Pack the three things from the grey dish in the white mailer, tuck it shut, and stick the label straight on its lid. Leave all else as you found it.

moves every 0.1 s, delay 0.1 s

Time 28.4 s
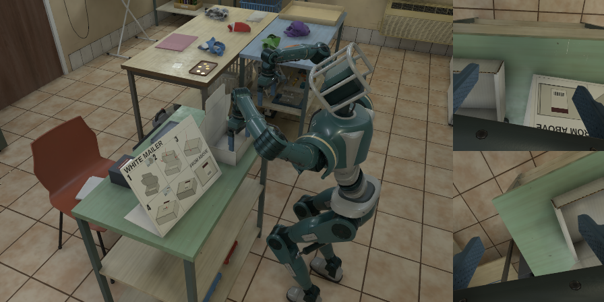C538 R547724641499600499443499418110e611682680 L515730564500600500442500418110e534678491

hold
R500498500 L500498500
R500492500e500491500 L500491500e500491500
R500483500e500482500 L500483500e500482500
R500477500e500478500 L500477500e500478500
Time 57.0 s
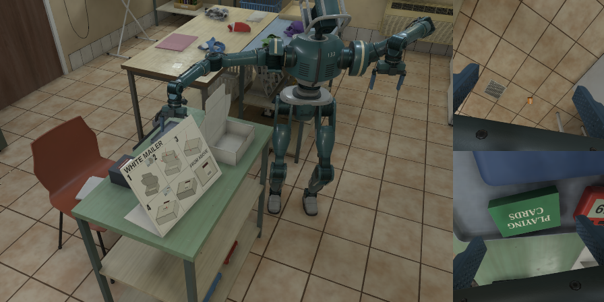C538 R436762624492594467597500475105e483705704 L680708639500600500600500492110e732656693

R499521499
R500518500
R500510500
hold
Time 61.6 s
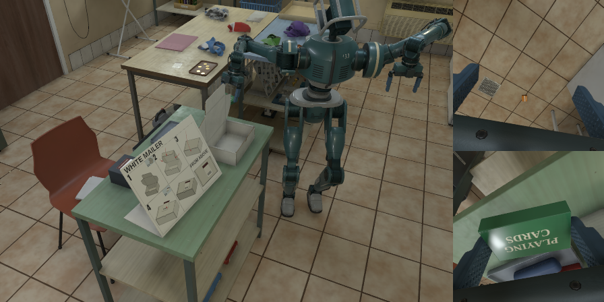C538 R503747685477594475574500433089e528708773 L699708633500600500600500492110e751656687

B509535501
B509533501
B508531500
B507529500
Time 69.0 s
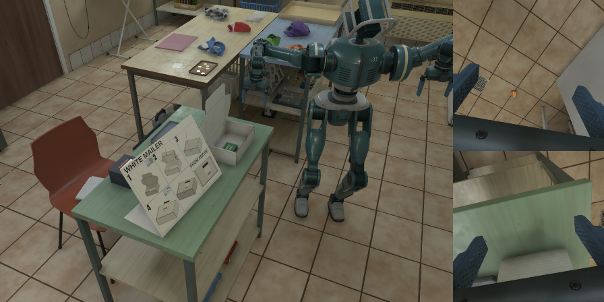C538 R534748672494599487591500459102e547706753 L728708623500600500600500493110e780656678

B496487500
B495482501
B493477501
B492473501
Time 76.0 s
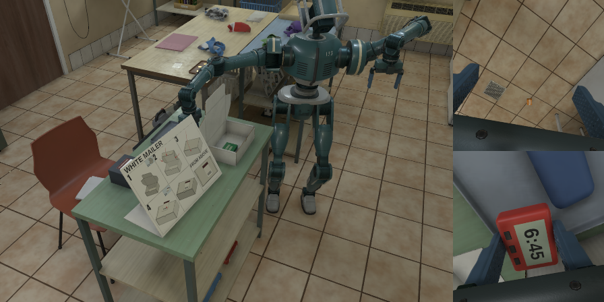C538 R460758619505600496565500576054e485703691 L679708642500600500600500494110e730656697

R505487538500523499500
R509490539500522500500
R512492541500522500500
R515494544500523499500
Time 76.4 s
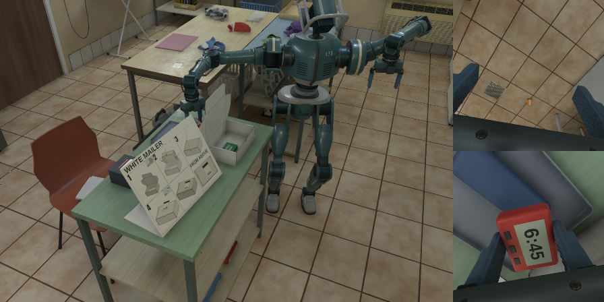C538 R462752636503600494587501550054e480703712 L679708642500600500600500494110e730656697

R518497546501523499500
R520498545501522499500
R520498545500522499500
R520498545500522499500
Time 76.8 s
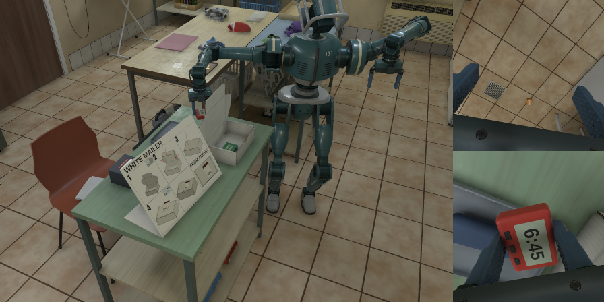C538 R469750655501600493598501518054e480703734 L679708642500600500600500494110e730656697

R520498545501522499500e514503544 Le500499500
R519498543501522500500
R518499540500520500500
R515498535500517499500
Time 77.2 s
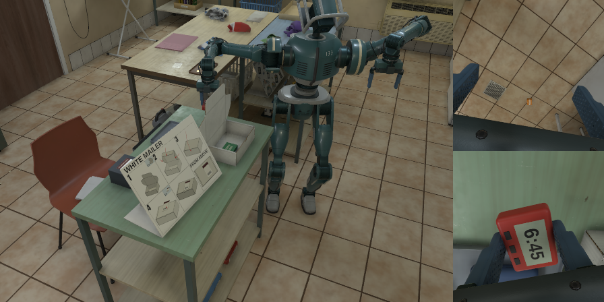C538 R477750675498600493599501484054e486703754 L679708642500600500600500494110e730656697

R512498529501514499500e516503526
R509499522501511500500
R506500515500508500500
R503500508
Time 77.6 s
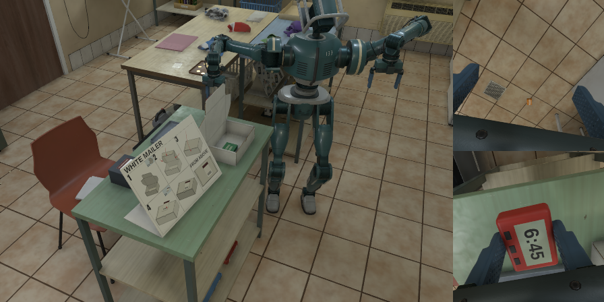C538 R483749689497600493593500462054e494704767 L679708642500600500600500494110e730656697

R501499502
hold
hold
hold
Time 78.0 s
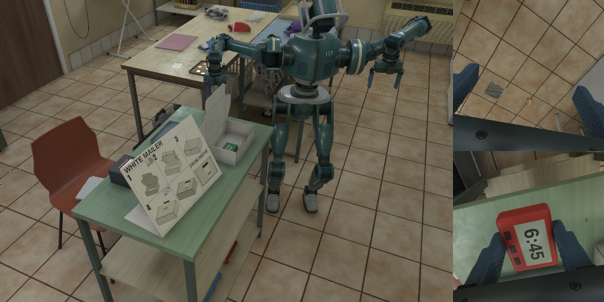C538 R483749691497600493591500459054e495704769 L679708642500600500600500494110e730656697

B501503500
B503508500
B504513500
B506518500
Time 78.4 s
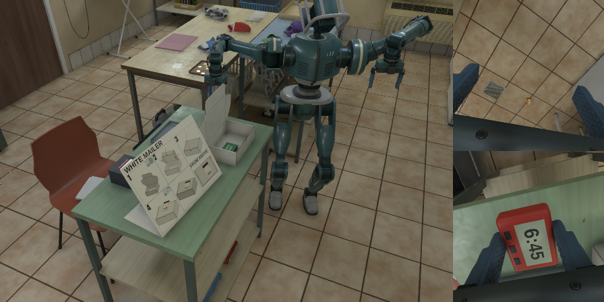C538 R485749690497600493591500459054e497704768 L681708641500600500600500494110e732656696

B508523500
B509527500
B510530500
B511533500
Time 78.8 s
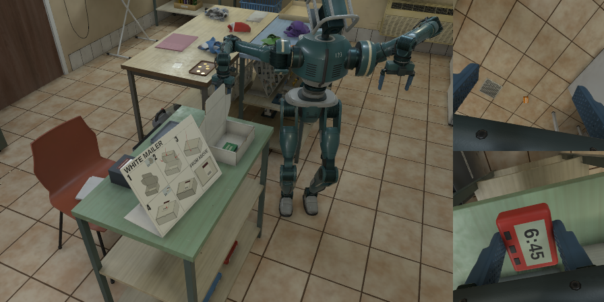C538 R496749686497600493591500459054e506704764 L691708637500600500600500494110e741656693

B511534500
B512535500
R500500500 B512535500
B511534500
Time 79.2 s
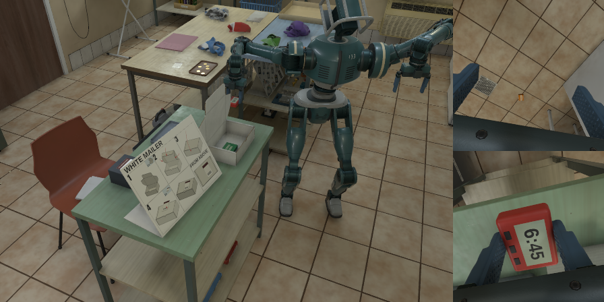C538 R511749680497600493591500459054e521704758 L707708631500600500600500494110e756656687

B511533499
B510531499
B509528500
B508523500
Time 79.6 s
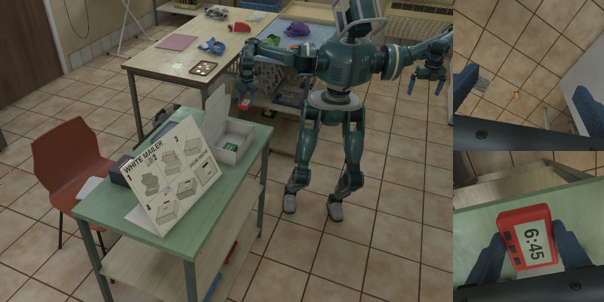C538 R525749674497600493591500459054e535704753 L721708626500600500600500494110e771656681

B507519500
B505514500
B503509500
hold
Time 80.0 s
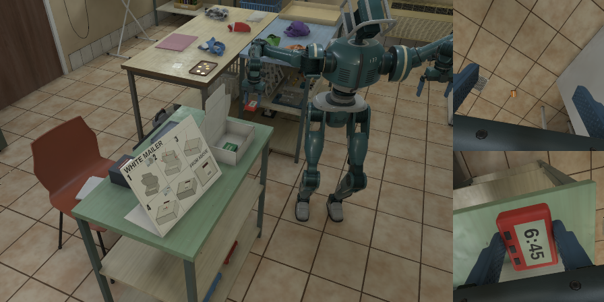C538 R533749671497600493591500459054e544704749 L728708622500600500600500494110e779656677

hold
hold
hold
hold
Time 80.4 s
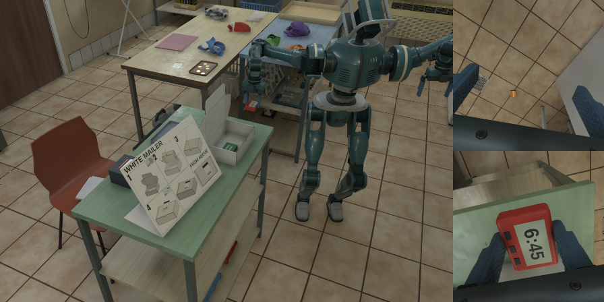C538 R533749671497600493591500459054e545704749 L728708622500600500600500494110e780656677

R496499490
R491499478
R487499466
R484498458
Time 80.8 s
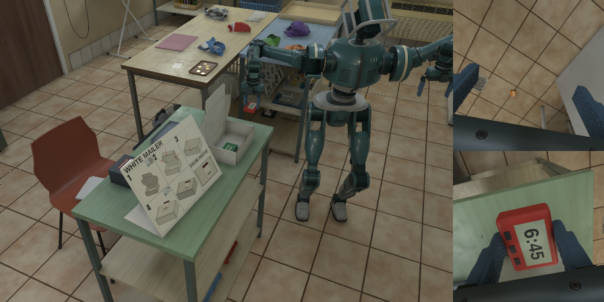C538 R531749664497600493591500459054e542703744 L728708622500600500600500494110e780656677

R481497455500500501500
R479498453
R478499453
R477501455
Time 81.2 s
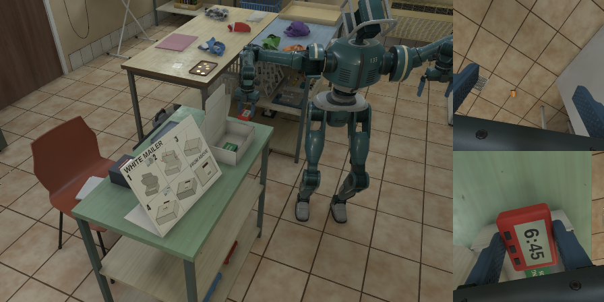C538 R522748644498600494591500459054e532702725 L728708622500600500600500494110e780656677

R478511462
R482523471
R490533484
R497538496
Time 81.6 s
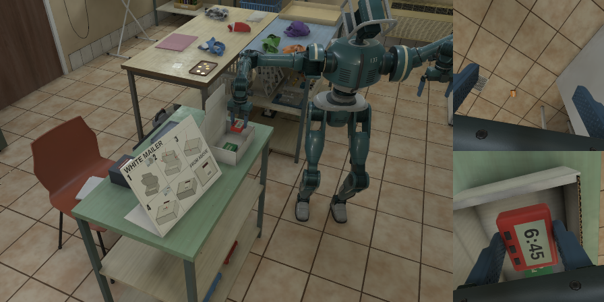C538 R514755628498600494591499459054e529702707 L728708622500600500600500494110e780656677

R499534501
R500527501
R500522501
R500519501500500500512
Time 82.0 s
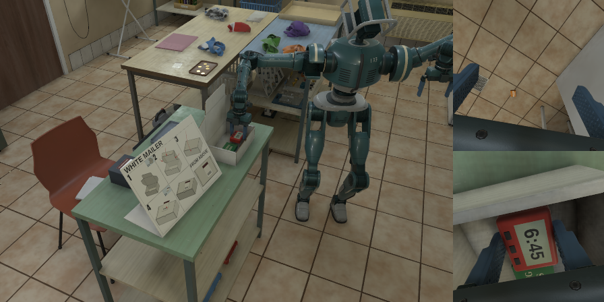C538 R514769628497600493591500459054e529703705 L728708622500600500600500494110e780656677

R500511501
hold
R500500500
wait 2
R500489500
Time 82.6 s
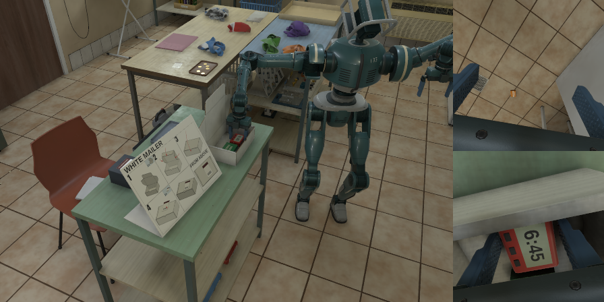C538 R514773628497600493591500459066e529703705 L728708622500600500600500494110e780656677

R500478500
R500468500
R501461501
R505459508
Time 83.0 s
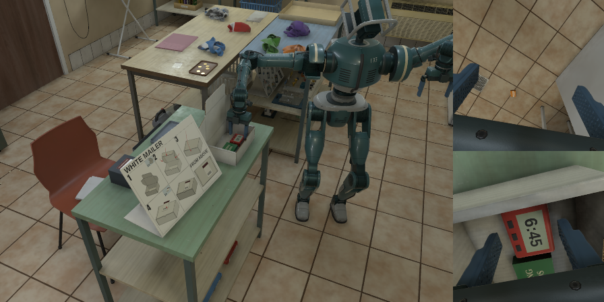C538 R514764628497600493591500459066e529703706 L728708622500600500600500494110e780656677

R510463517500501500500e501500518
R517476529501502500500e503502529
R522489539501503500500e506502538
R524496543500505499500e509501543
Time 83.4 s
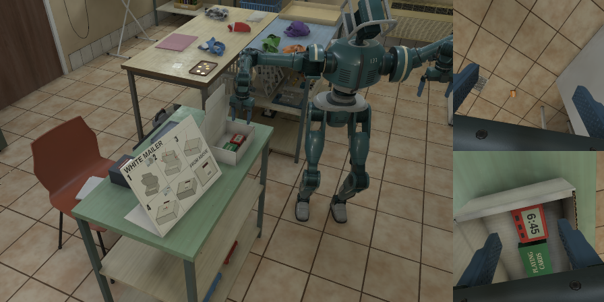C538 R518749636497600493591500458066e530702714 L729708622500600500600500494110e780656677

R523498544500507499500e513501543
R521499544501509499500e516502541
R519500543501512499500
R516501539501513499500
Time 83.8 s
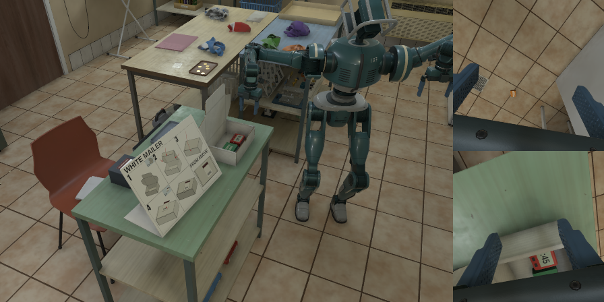C538 R528747655496600494586500449066e536703733 L728708622500600500600500494110e780656677

R513501534501511498500
R510501525501508498500
R507500518501506499500e511503514
R504500510
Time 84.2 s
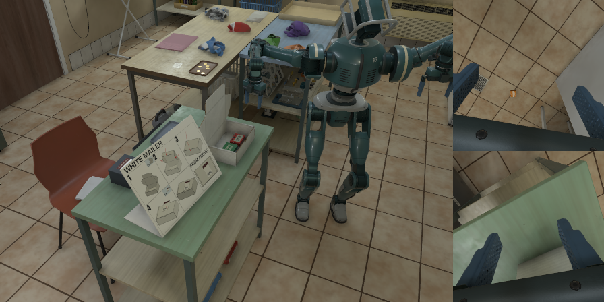C538 R533748670496600495576500435066e544703747 L729708622500600500600500494110e780656677

hold
hold
hold
B499498500
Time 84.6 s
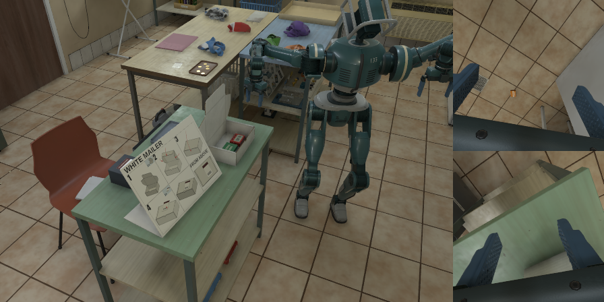C538 R534748673497600496574500433066e545704749 L728708622500600500600500494110e780656677

B498494500
B496489500
B495483500
B493478501
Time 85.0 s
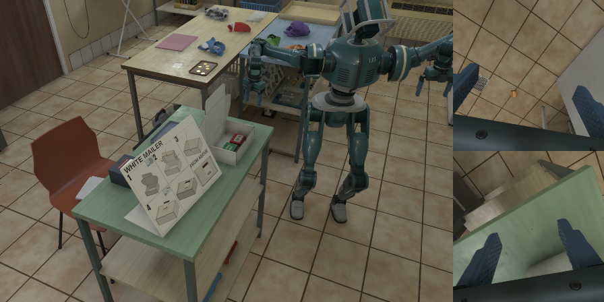C538 R532747674497600496574500433066e543704750 L726708623500600500600500494110e777656678

B491474501
B490470501
B489467501
B488466501
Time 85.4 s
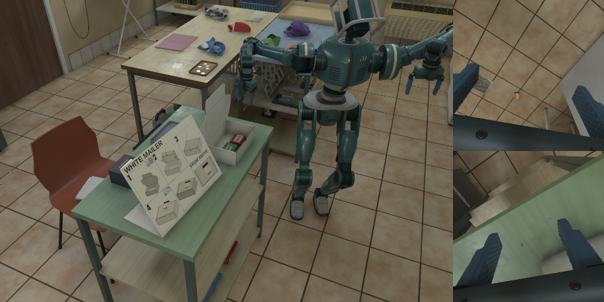C538 R521747678497600496575500433066e531704754 L715708628500600500600500494110e766656683

B488466501
B489466501
B489467501
B490470500
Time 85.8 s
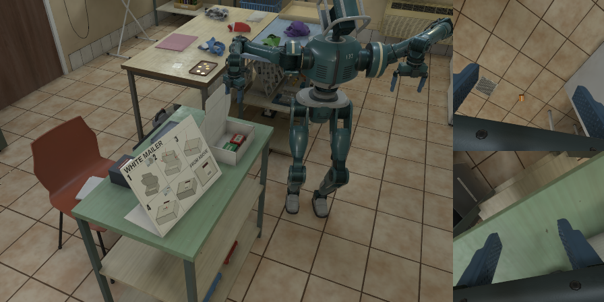C538 R506747683497600496575500434066e516704760 L700708634500600500600500494110e751656689

B491473500
B492477501
B494482501
B496487500
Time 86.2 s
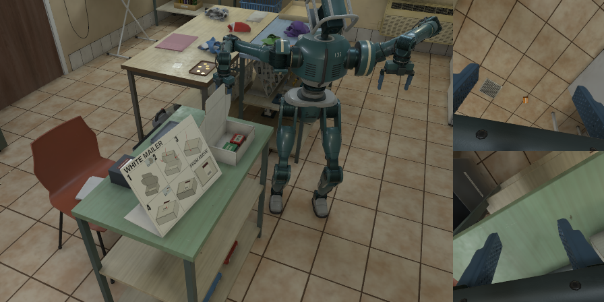C538 R494748688497600496575500434066e504704765 L688708639500600500600500494110e739656694

B498492500
hold
hold
hold
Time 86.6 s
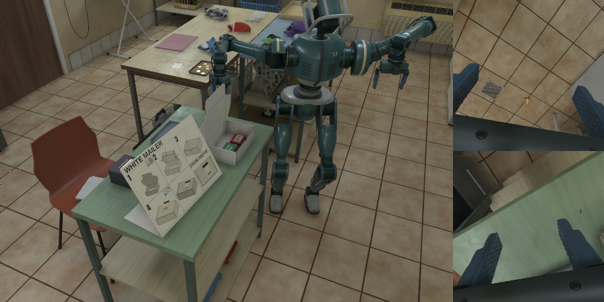C538 R490748689497600496575500434066e500704766 L684708641500600500600500494110e735656696

hold
hold
R494500495500503500500
R488500489500506500500
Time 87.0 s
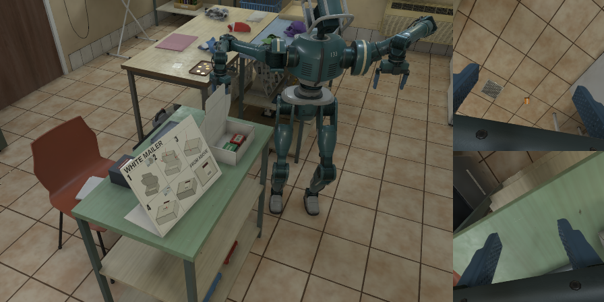C538 R490748689497600496575500434066e500704766 L685708640500600500600500494110e736656696

R481501484501508500500
R476501480501511500500
R471500475500514500500
R468499471500515500514
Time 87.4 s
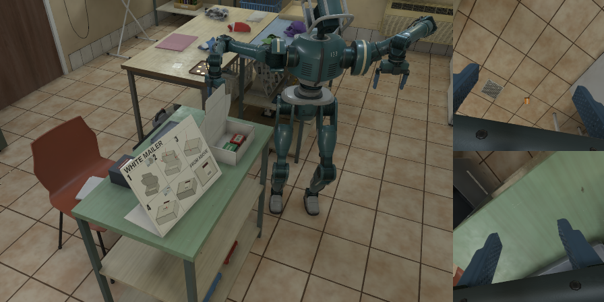C538 R482748682497600497566500425066e495702758 L685708640500600500600500494110e736656696

R468499467500517500500
R469499464500519501500
R472498463501520501500
R476497461500521501500
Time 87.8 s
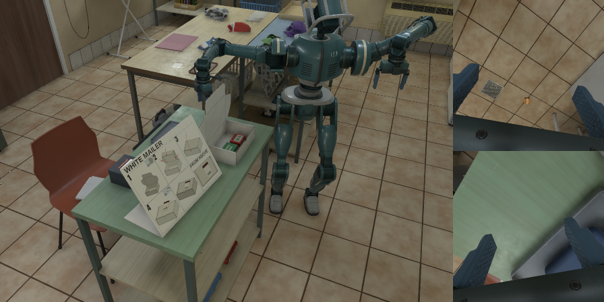C538 R469748668497600498544500410080e488701742 L685708640500600500600500494110e736656696

R481497461500521501500
R484496464500520501500
R488496469500517501500
R491497474499513501500
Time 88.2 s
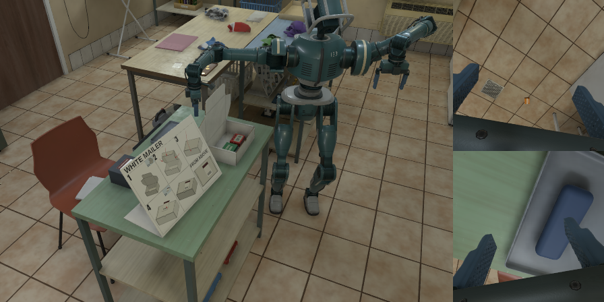C538 R460746651497600500514500401080e485702722 L685708640500600500600500494110e736656696

R493498481499510501500
R495498487500507501500
R497498493500504501500
R499499497
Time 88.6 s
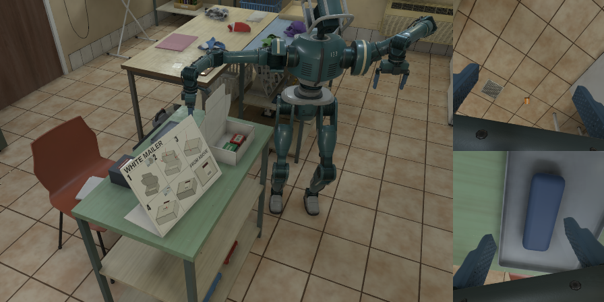C538 R457746642497600500497500400080e485703712 L685708640500600500600500494110e736656696

hold
hold
R498505499500503500489
R495511498500507499500
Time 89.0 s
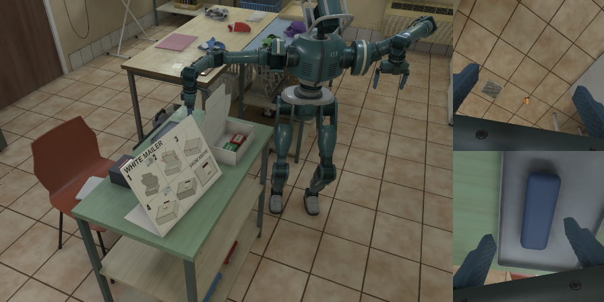C538 R457745641496600500496500400080e485703711 L685708640500600500600500494110e736656696

R493516496500511499500
R493519495499513499500
R492522495499515499500
R490524495500515499500
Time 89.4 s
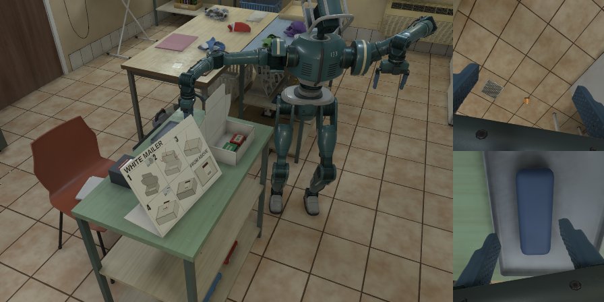C538 R454753639498600500478500402069e485704709 L685708640500600500600500494110e736656696

R493524495500512499500
R496524497500508500500
R498524499499504500500
R499524500e499502498
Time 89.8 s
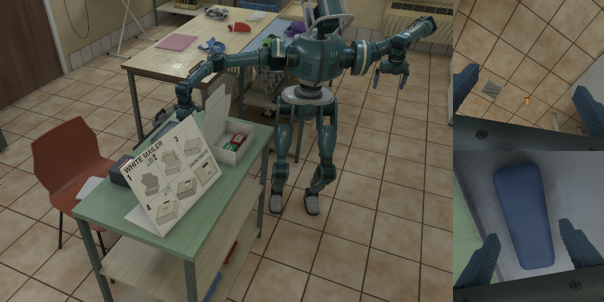C538 R451764638500600500463500407069e486706705 L685708640500600500600500494110e736656696

R499522500500500500500e500500496
R500518500
R500510500
R500503500
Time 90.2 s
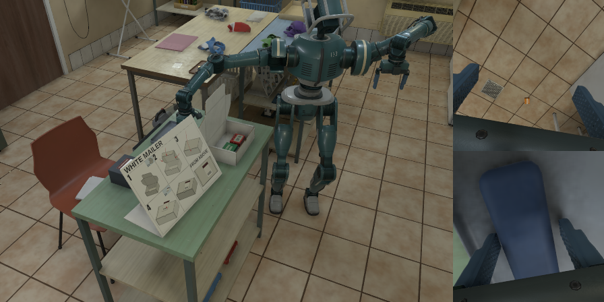C538 R451773638500600500462500407069e486707704 L685708640500600500600500494110e736656696

hold
R500500500500500500478
R500500500
hold
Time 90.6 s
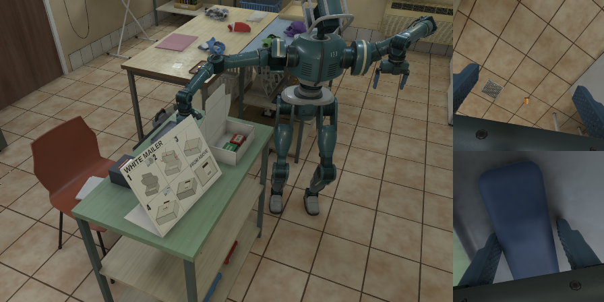C538 R451773638500600500462500407059e486707703 L685708640500600500600500494110e736656696

hold
hold
hold
R500489500
R501477501
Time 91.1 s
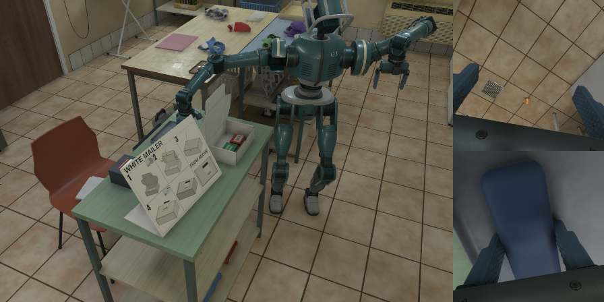C538 R451773638500600500462500407056e486707703 L685708640500600500600500494110e736656696

R504466507500497500500
R507462515500494500500
R512466526500490500500
R518473535500486499500
